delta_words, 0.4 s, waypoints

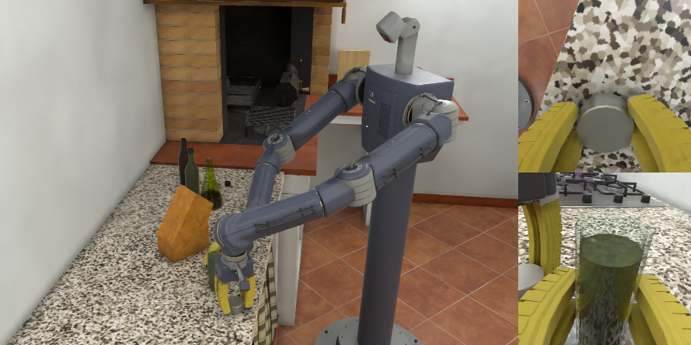R -128 874 1193, -48 21 -85, -87 0 49, 42. L -65 916 1095, -1 100 1, -91 0 -41, 41. Camera 932, 0 42 91, 100 0 0

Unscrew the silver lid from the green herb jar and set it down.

R down 2 tipaway 0 open 40 L down 1 tipaway 0 open 27
